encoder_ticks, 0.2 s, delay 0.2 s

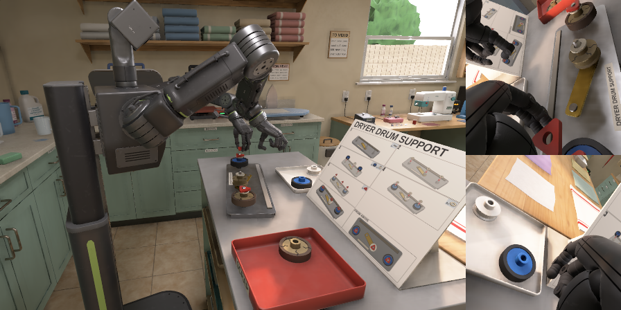R joints 129 22 -131 115 -100 73 -56, 507 -124 137, 1 0 -100, 81 -59 0, 26, tips 13 13 90, 13 66 91, 5 37 63, -8 34 55, -18 33 50. L joints 101 41 -105 107 110 -45 -25, 470 43 111, 0 0 -100, -13 99 0, 29, tips 13 -19 104, 20 -61 105, 6 -61 105, -8 -34 48, -18 -34 43. Torso joints 715. Base. Camera -36 -900 434, 42 85 -31, 90 -45 -1
3512,2300,553,3353,908,2876,1406,26,13,13,90,13,66,91,5,37,63,-8,34,55,-18,33,50,3193,2514,859,3269,3301,1530,1769,29,13,-19,104,20,-61,105,6,-61,105,-8,-34,48,-18,-34,43,715,0,0,2048

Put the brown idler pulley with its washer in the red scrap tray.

3579,2186,520,3543,1003,2877,1742,26,13,13,90,13,66,91,5,37,63,-8,34,55,-18,33,50,3172,2559,878,3215,3351,1482,1657,14,13,-29,103,19,-56,104,5,-56,104,-8,-35,47,-18,-35,43,716,0,0,2048
